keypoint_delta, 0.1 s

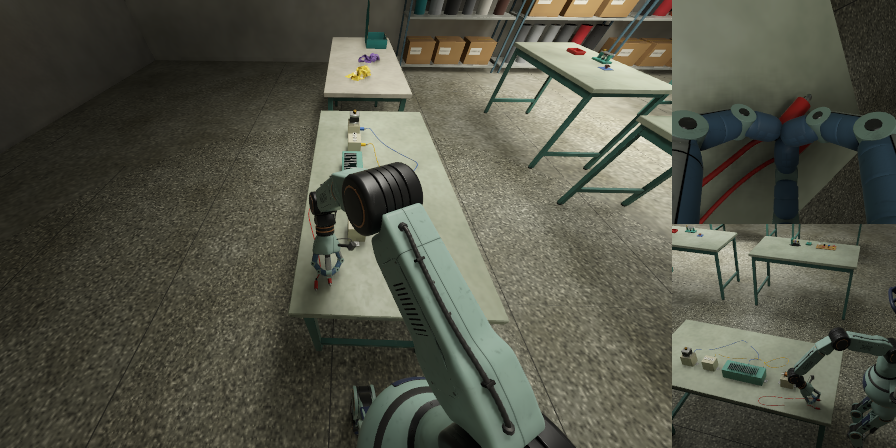R -24 701 337, 7 81 -59, -81 -30 -50, 3, tips 0 -11 133, 5 3 130, -8 7 132. Base. Camera 736, 0 78 62, 100 0 0

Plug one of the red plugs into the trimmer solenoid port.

R503491500496499498504501502t500503498i500500500m502497498 B500500500
